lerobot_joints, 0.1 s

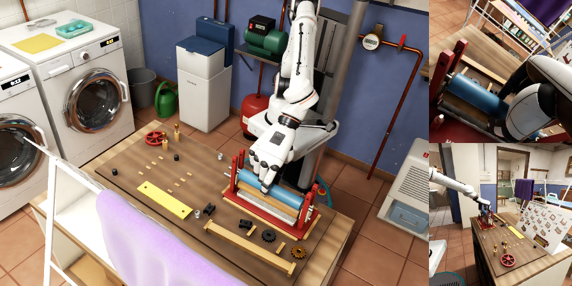R joints -40 2 113 -46 36 44, 547 342 116, 10 3 -99, 97 22 10, 24, tips 21 36 176, 21 98 178, 9 64 89, -14 61 79, -31 59 72. Torso joints 385. Base. Camera 1182 786 909, -51 -57 -64, -76 65 2
{"j1.pos": -40.2, "j2.pos": 1.9, "j3.pos": 112.6, "j4.pos": -46.1, "j5.pos": 36.3, "j6.pos": 44.5, "grip.pos": 17, "thumb_x.pos": 21.0, "thumb_y.pos": 35.8, "thumb_z.pos": 176.3, "index_x.pos": 21.2, "index_y.pos": 98.2, "index_z.pos": 177.7, "middle_x.pos": 9.4, "middle_y.pos": 63.7, "middle_z.pos": 88.8, "ring_x.pos": -14.2, "ring_y.pos": 61.3, "ring_z.pos": 79.3, "little_x.pos": -31.1, "little_y.pos": 59.2, "little_z.pos": 72.4, "t1.pos": 385.2, "forward.pos": 0.0, "left.pos": 0.0, "turn_left.pos": 0.0}

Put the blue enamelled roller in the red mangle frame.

{"j1.pos": -40.2, "j2.pos": 1.9, "j3.pos": 112.6, "j4.pos": -46.1, "j5.pos": 36.3, "j6.pos": 44.5, "grip.pos": 22, "thumb_x.pos": 21.1, "thumb_y.pos": 31.0, "thumb_z.pos": 176.3, "index_x.pos": 21.3, "index_y.pos": 102.0, "index_z.pos": 177.8, "middle_x.pos": 9.4, "middle_y.pos": 60.6, "middle_z.pos": 99.7, "ring_x.pos": -14.2, "ring_y.pos": 58.6, "ring_z.pos": 87.0, "little_x.pos": -30.2, "little_y.pos": 56.6, "little_z.pos": 78.5, "t1.pos": 385.2, "forward.pos": 0.0, "left.pos": -0.1, "turn_left.pos": 0.0}
